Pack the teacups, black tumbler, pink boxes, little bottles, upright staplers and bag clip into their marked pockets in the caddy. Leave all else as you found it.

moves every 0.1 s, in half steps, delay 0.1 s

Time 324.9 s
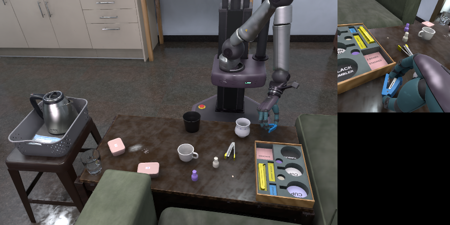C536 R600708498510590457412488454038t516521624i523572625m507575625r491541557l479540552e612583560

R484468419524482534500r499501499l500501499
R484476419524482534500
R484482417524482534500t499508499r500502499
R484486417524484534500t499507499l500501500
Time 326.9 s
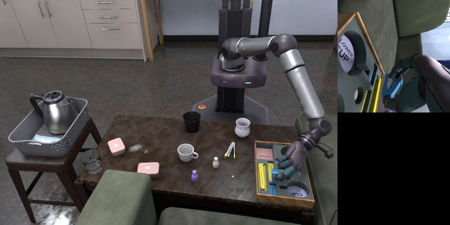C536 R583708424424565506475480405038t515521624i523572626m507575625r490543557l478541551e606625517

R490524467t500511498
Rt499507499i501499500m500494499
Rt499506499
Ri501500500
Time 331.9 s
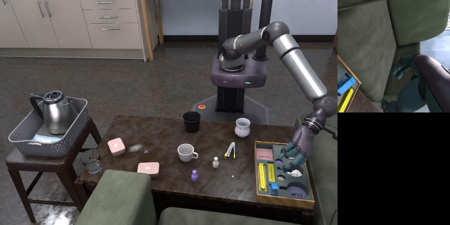C536 R584684420432573503479485403053t515513624i524580625m507581625r490540566l478539560e598609522

R474502500496502496500
R458504501495504492500e468490496
R442506502493506489500e454484495
R430508503491506485500e440480496
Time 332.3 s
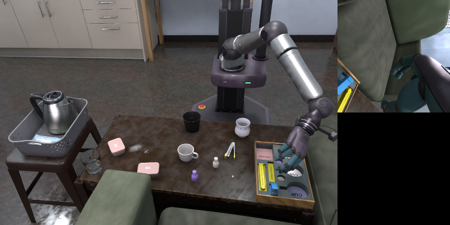C536 R579685420434575503477484404053t515513624i524580625m507581625r490540566l478539560e596608522

R417508506489506483500e432476499
R409510509488508479500e422472502
R405508515486508475500e413468508
R404508521484508471500e407464515
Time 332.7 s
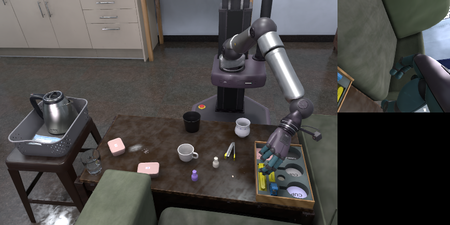C536 R563687421445583500470480407053t515513624i524580625m507581625r490540566l478539560e581602522

R406506527484508469500e402462525
R411502536482506467500e399462533
R419498544481506464500e397460542
R430496551481504462500e400458553
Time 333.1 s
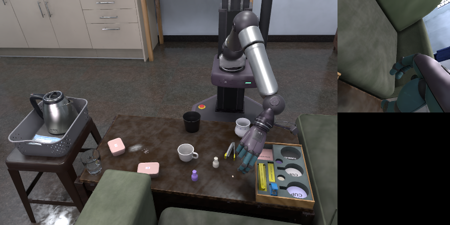C536 R549689425459591494463478410053t515513624i524581625m507581625r490540566l478539560e568597525

R442490558481504460500e403458561
R453486565481502460500e411460570
R465482572483500461500e420460578
R478482579485498461500e430462583
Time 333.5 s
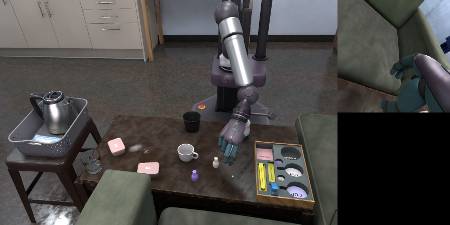C536 R539687436484597482455477414053t515513624i524581625m507581625r490540566l478539560e547588539

R490482583487498461500e440464586
R499482588489498463500e451466587
R509484589493496465500e464468586
R515486591496496468500e474472582
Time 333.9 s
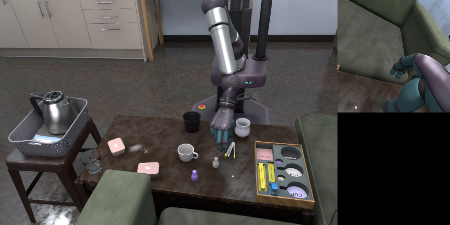C536 R539684449504597475451480415053t515513624i524581625m507581625r490540566l478539560e539583551

R521490590498496470500e482474577
R524494588500496472500e491476570
R526500582504496474500
R524502576506496478500
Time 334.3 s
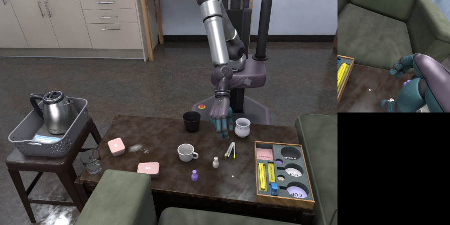C536 R544683464522594475451488414053t515513624i524581625m507581625r490540566l478539560e536578565

R525504568505496482500
R522504560505496486500
R517506547505498488500
R511504535505498492500
